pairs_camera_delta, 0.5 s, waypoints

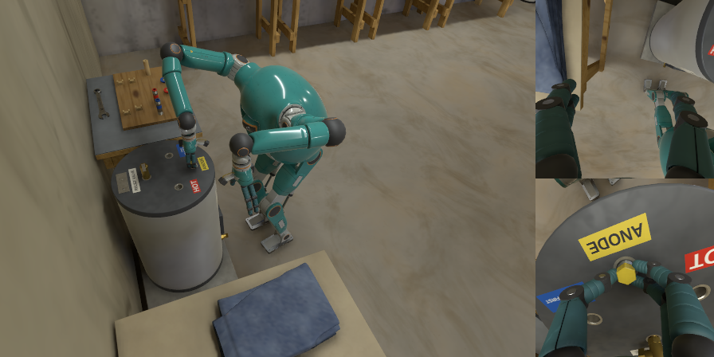R -342 -72 1680, -4 69 72, 9 72 -69, 15, tips 0 -15 144, 12 18 146, -12 14 145. L -87 60 1277, -3 69 73, -52 -63 57, 126, tips 0 75 145, 12 -74 147, -12 -74 147. Base. Camera 2001, 3 -69 -73

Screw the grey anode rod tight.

R: position x=+5 y=+1 z=-2 rotation rx=-2.7 ry=+45.4 rz=+46.9 grip=-15 thumb thumb_x=+0 thumb_y=+21 thumb_z=-12 index index_x=+0 index_y=-20 index_z=-8 middle middle_x=+0 middle_y=-14 middle_z=-6 | L: position x=+0 y=+0 z=+0 | base forward=+0 left=+0 turn_left=+0.0
